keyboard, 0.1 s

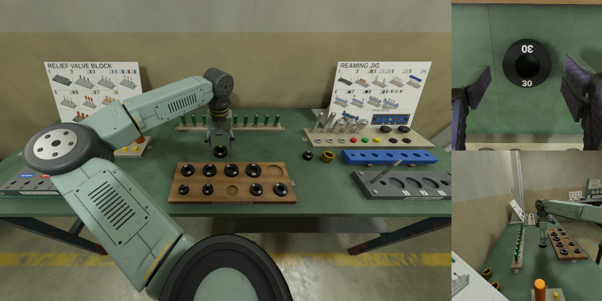R -22 422 440, 0 100 0, -100 0 0, 76. Base. Head 0 46. Camera 475, 0 72 69, 100 0 0

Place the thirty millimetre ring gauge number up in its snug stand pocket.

> f6
